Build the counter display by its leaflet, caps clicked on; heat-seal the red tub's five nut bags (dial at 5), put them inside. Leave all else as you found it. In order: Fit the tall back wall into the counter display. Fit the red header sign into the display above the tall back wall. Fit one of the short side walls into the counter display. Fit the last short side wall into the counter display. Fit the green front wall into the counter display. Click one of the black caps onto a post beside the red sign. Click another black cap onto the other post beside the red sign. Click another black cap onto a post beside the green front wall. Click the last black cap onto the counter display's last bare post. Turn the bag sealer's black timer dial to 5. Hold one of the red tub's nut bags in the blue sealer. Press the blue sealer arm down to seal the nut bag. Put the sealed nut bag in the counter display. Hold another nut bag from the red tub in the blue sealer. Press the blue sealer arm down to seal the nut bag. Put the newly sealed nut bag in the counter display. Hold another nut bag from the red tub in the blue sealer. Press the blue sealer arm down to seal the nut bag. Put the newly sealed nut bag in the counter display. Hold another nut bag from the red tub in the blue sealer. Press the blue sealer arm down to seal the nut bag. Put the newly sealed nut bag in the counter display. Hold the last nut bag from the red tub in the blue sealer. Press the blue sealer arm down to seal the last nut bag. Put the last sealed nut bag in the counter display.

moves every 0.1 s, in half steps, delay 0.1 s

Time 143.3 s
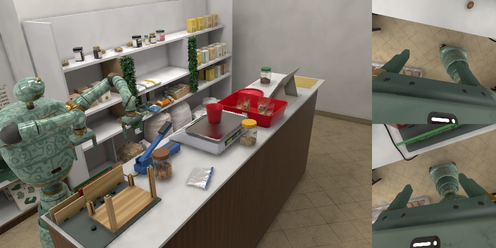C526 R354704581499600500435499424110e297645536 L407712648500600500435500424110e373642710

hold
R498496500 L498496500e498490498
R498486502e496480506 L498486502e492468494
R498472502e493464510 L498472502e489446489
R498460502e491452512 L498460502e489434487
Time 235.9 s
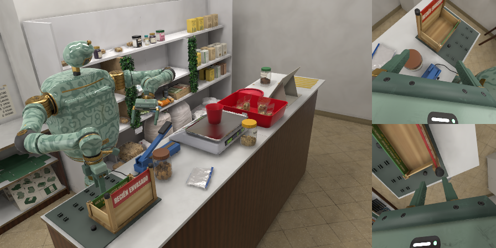C526 R401682480500600499562499421038e328637498 L436664583487572432402500519110e463633690

R431566516502516500500
R449574513502512502500
R467580508502506502500
R482582505
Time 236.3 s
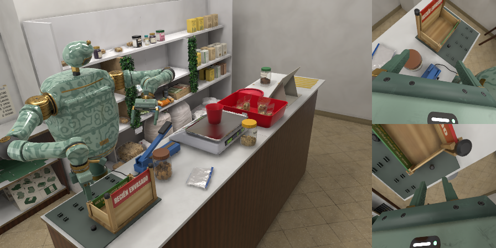C526 R388696483500600500554500416038e316643497 L436664583487572432402500519110e463633690

R492582502
R498582500
R500582500
R500574500
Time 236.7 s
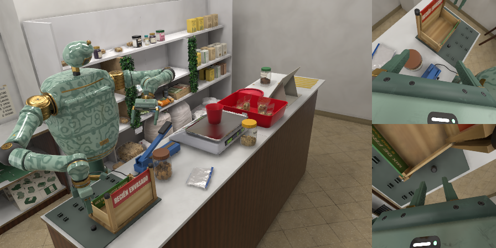C526 R387714483499600501553501416038e317651499 L436664583487572432402500519110e463633690

R500558500
R500538502
hold
R498502500
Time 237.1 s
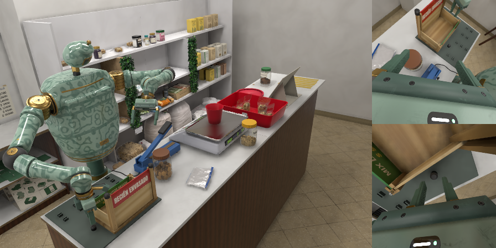C526 R387725483500600501554501416038e318655500 L436664583487572432402500519110e463633690

hold
hold
hold
R502516500
R502534500
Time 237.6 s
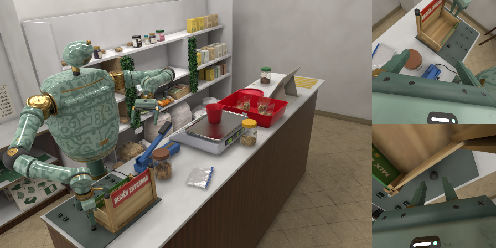C526 R387725483500600500553500416038e318655500 L436664583487572432402500519110e463633690

R502540500
R502536500
R500532500
R498526500
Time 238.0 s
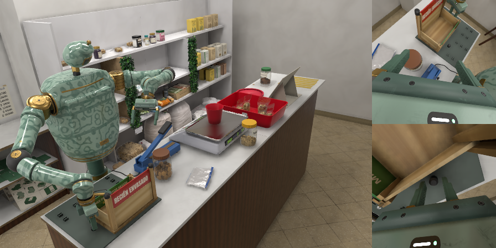C526 R387734483500600501553501416038e320659502 L436664583487572432402500519110e463633690

R498516502
R500504500
hold
R500498500498500500462
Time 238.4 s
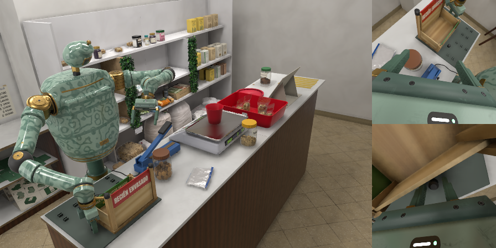C526 R387737483500600501554501416038e320660502 L436664583487572432402500519110e463633690

hold
R498498500500500500500
hold
R500500500
